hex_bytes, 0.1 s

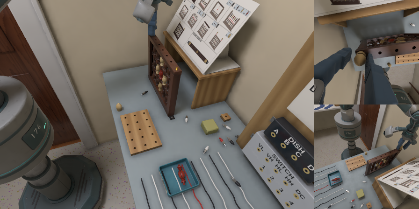R -10 396 816, -1 100 0, -10 0 -99, 40. Camera 690, 3 74 67, 100 -4 0

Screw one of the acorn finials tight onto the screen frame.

81D7EE8037FF7FB64F8DE
